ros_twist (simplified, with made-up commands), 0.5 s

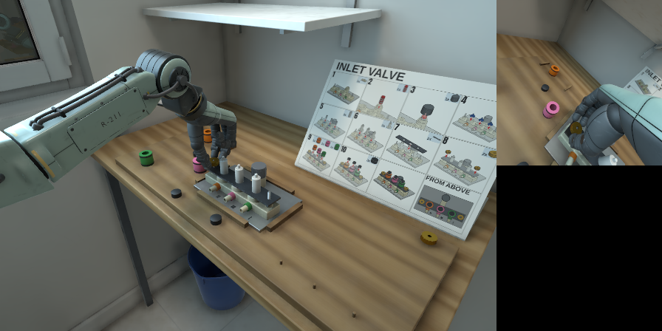R 458 -329 92, 1 -2 -100, 79 -61 2, 25, tips 19 34 148, 31 78 150, 8 78 150, -13 50 72. Base. Camera -176 -351 448, 85 -8 -52, -11 -99 -2

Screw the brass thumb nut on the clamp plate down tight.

twist: {linear: {x: 0.001, y: -0.002, z: 0.001}, angular: {x: -0.01, y: 0.00, z: 1.17}}
gripper: {position: 0.016}
thumb: {thumb_x: 0.002, thumb_y: 0.010, thumb_z: 0.000}
index: {index_x: -0.002, index_y: -0.009, index_z: -0.001}
middle: {middle_x: 0.000, middle_y: -0.008, middle_z: 0.000}
ring: {ring_x: 0.000, ring_y: -0.003, ring_z: 0.010}
cmd_vel: {linear: {x: 0.000, y: 0.000}, angular: {z: 0.000}}
